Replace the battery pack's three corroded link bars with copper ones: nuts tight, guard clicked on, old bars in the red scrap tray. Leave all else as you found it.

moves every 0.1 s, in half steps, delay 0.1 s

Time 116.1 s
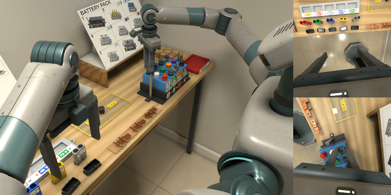C538 R502669520500600500454500589029e587611524 L457630358500600500553500585128e452584276

R501498499500492500500
R501498499500482500500
R501498499500446500500
R501498499500406500500e496498499
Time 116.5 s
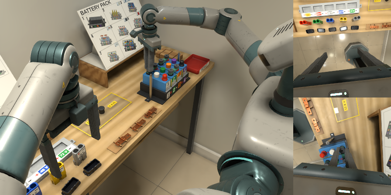C538 R502669520500600500448500585023e587611524 L457630358500600500553500585128e452584276

R503498500500376500500
R503498500500366500500
R503498500500362500500
R503498500499362501500
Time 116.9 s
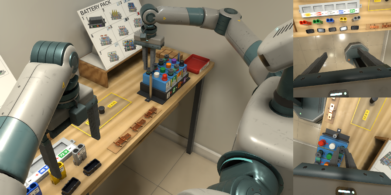C538 R502669520500600500406500534022e587611524 L457630357500600500553500585128e452584276

R501498499499360501500
R501498499499360501500e497504500
R501498499500360500500
R501498499500362500500
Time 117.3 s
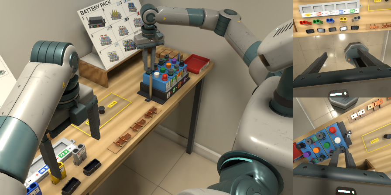C538 R502669520500600500411500455022e587613524 L457630358500600500553500585128e452584276

R501498499499362501500
R501498499499360501500
R501498499499360501500e493500499
R501498499499360501500
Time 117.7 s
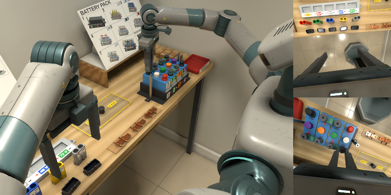C538 R502669520500600500470500404022e587613524 L457630358500600500553500585128e452584276

R501498499499362501500
R501498499499362501500
R501498499497360500500
R501498499497360500500
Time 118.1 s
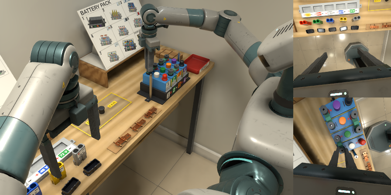C538 R502669520500600501548501412022e587613524 L457630358500600500553500585128e452584276

R501498499499360499500e493498499
R501498499500360500500
R501498499500360500500
R501498499499362499500
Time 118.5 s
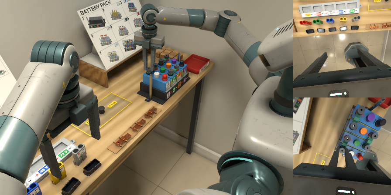C538 R502669520500600500597500475022e587614524 L457630358500600500553500585128e452584276

R501498499499362499500
R501498499499360499500
R501498499500360500500
R503498500500360500500e493500499
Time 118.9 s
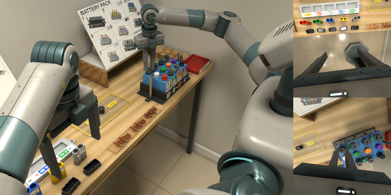C538 R502669520500600500585500552022e587615524 L457630358500600500553500585128e452584276

R503498500500362500500
R501498499500368500500
R501498499500406500500
R501498499500448500500
